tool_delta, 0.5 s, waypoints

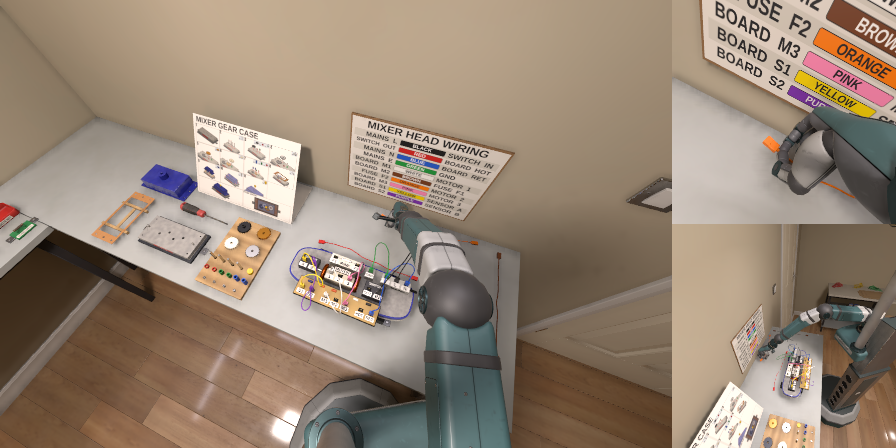R 190 821 523, -25 96 13, 44 0 90, 0, tips 18 41 106, 19 51 109, 7 45 63. Base. Head 82 58. Camera 855, 0 85 53, 100 0 0

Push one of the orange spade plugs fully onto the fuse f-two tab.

R494498536499503503500t501508494i502492493m500500502 B500500500
